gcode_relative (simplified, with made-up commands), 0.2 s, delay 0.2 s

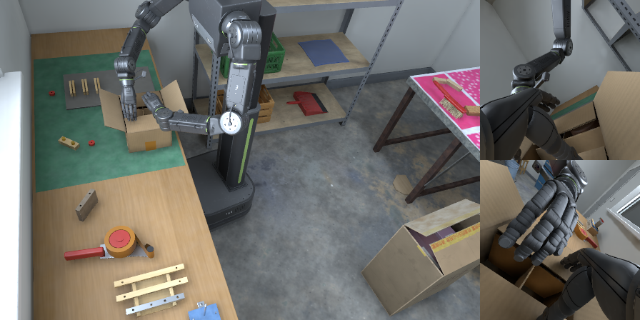R 414 -68 143, 0 0 -100, 25 97 0, 81, tips 13 -12 102, 17 89 104, 3 90 106, -11 90 102, -23 88 86. L 323 -44 173, -11 -62 -78, -14 78 -61, 81, tips 12 13 102, 18 -89 104, 3 -90 106, -11 -90 102, -23 -88 86. Base. Camera 730 1180 1336, -39 -52 -76, -87 48 12

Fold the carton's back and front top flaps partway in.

T1 M100 (thumb) -0.2 2.5 0.5
T2 G91 G1 X-0.8 Y21.3 Z29.6 A-0.6 B-0.2 C0.0 S80.6
T2 M100 (thumb) 1.0 -0.9 0.4
